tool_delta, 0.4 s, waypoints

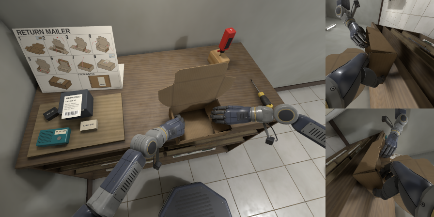R 274 607 302, -29 83 48, -95 -19 -23, 42, tips 15 18 124, 21 75 125, 4 76 125, -12 76 122, -28 78 109. L 62 627 269, -1 76 65, -99 10 -13, 14, tips 16 -33 124, 21 -61 125, 4 -62 126, -13 -62 122, -27 -64 109. Base. Camera 1473, 2 87 50, 100 -2 0

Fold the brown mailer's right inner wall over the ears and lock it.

R491496510504501499497t500500500i500499500m500495500r500495500l500496500 L500500501t499500500i500500500m499500500r500500500l500500500 B500500500
